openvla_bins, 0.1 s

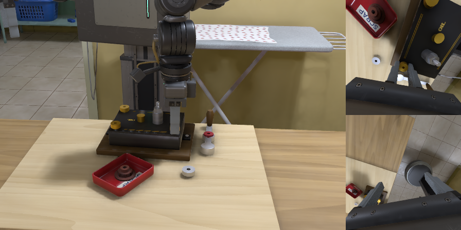R -419 -227 1007, 0 90 44, -48 -39 78, 110. L 5 25 905, -1 90 45, 0 -45 90, 23. Base. Camera 1390, 1 -89 -45

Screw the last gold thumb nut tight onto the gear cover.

128 128 128 128 128 128 255 128 128 128 128 167 148 0 128 128 128
